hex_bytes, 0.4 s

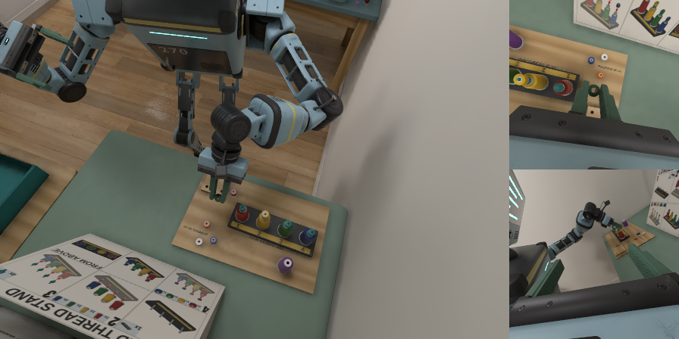R -459 464 523, 93 11 -34, -36 36 -86, 110. L -60 636 255, -16 86 -48, -95 0 31, 19. Base. Camera 778, 5 88 47, 100 -6 0

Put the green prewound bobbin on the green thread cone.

8008008008008008000007F03457F08687F8758FFF800800800
